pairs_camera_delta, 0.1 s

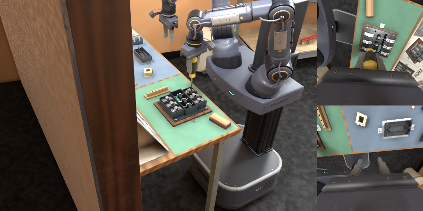R 49 -348 1795, 1 77 64, -48 -56 67, 45. L 146 -160 1510, 1 77 64, -77 41 -48, 29. Base. Camera 1915, 0 -77 -64

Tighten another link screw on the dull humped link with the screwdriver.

R: position x=+0 y=+0 z=+0 | L: position x=+0 y=+4 z=+5 rotation rx=+0.0 ry=+4.9 rz=+3.9 grip=-29
